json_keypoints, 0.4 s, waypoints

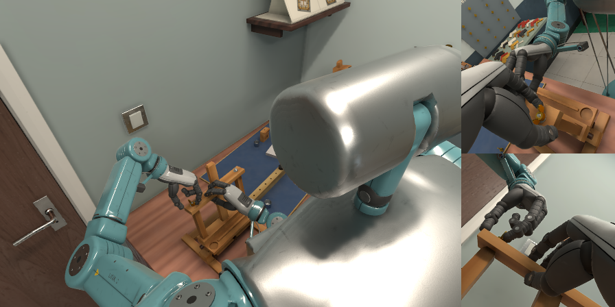R 462 50 1053, 79 50 -36, 33 15 93, 8, tips 13 35 124, 23 58 125, 1 59 125. L 453 125 1076, -16 3 -99, 23 97 -1, 18, tips 15 -24 125, 15 -71 125, 6 -43 74. Base. Camera -80 253 1696, 68 -36 -64, -50 -86 -6
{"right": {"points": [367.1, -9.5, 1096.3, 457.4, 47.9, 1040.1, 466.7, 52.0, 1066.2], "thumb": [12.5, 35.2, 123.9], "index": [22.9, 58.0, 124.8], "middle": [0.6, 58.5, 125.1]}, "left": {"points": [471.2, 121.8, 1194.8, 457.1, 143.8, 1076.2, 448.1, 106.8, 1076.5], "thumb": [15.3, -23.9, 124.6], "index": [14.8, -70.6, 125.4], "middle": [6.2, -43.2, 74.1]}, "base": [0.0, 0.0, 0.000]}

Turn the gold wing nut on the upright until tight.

{"right": {"points": [368.2, -10.8, 1090.7, 459.1, 46.7, 1036.5, 466.0, 49.8, 1055.0], "thumb": [14.4, 61.5, 112.9], "index": [20.9, 41.0, 117.8], "middle": [4.6, 39.5, 115.1]}, "left": {"points": [471.1, 121.5, 1194.9, 457.1, 143.0, 1076.3, 448.5, 108.1, 1076.4], "thumb": [15.2, -23.3, 124.6], "index": [15.7, -66.7, 124.6], "middle": [6.1, -43.3, 73.4]}, "base": [0.0, -0.2, 0.000]}
